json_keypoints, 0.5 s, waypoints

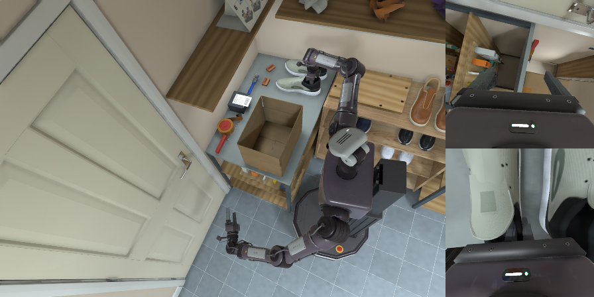R 255 -735 889, -2 -8 -100, -17 -98 8, 10. L 606 177 770, 30 -95 -5, 13 -1 99, 110. Base. Camera 199 436 2394, 31 -36 -88, -94 -25 -23
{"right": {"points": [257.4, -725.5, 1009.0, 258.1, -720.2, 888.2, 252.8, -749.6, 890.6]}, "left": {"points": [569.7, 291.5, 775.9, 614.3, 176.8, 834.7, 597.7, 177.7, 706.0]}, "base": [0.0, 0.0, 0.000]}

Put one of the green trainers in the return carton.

{"right": {"points": [256.5, -727.5, 1029.1, 257.8, -727.1, 908.7, 254.2, -746.7, 910.2]}, "left": {"points": [570.2, 291.5, 776.2, 614.8, 176.8, 835.1, 598.1, 177.7, 706.4]}, "base": [-0.2, -0.8, 0.000]}
